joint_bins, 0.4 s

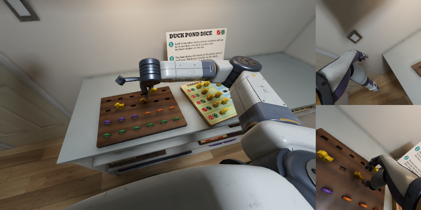R joints 86 32 -84 117 51 -91 83, 521 -55 892, 0 0 -100, 100 0 0, 35, tips 15 21 125, 24 71 126, 6 72 125, -10 41 66, -22 40 59. L joints 119 49 -75 68 82 -96 17, 607 381 1217, 0 0 -100, -100 0 0, 96, tips 15 12 123, 21 -106 124, 4 -106 125, -13 -107 122, -28 -104 102. Torso joints 582. Base. Head -15 51. Camera 123 -18 1287, 61 -16 -78, -25 -97 0

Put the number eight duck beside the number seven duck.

129 123 124 125 127 129 132 95 128 128 128 128 128 128 128 128 128 128 128 128 128 128 128 129 127 128 126 128 127 127 255 128 128 128 128 128 128 128 128 128 128 128 128 128 128 128 125 128 128 128 128 128
